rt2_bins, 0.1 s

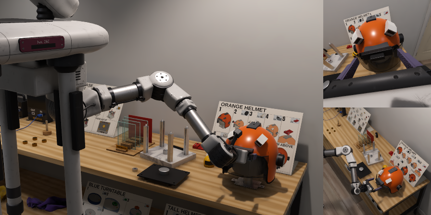R 703 -437 201, 95 10 -28, 11 -99 -1, 110. Base. Camera -626 -981 752, 80 55 -26, 57 -82 2

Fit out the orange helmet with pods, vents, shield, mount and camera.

0 122 132 134 138 138 123 0 128 128 128
